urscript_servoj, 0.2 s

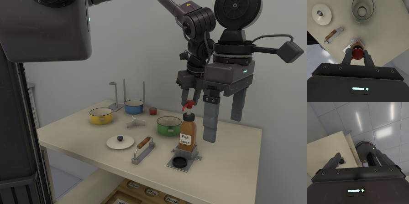R joints 135 74 -139 124 -79 6 -167, 374 -338 303, 0 0 -100, -85 -53 0, 110. L joints 103 -9 -125 78 -71 19 -94, 467 2 224, -1 26 -97, 100 4 0, 34. Torso joints 933. Base. Camera 137 -658 478, 26 91 -33, 96 -28 0
servoj([2.3517, 1.2951, -2.4324, 2.1588, -1.3795, 0.1018, -2.9143]) # right
rq_move(0) # right
servoj([1.8005, -0.1499, -2.1863, 1.3581, -1.2459, 0.3380, -1.6449]) # left
rq_move(176) # left
set_torso([0.933])
set_base([0.000, 0.000, 0.0000])

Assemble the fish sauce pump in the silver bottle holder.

servoj([1.7881, -0.1540, -2.1937, 1.3492, -1.2390, 0.3320, -1.6455]) # left
rq_move(218) # left
set_base([0.000, 0.000, 0.0001])
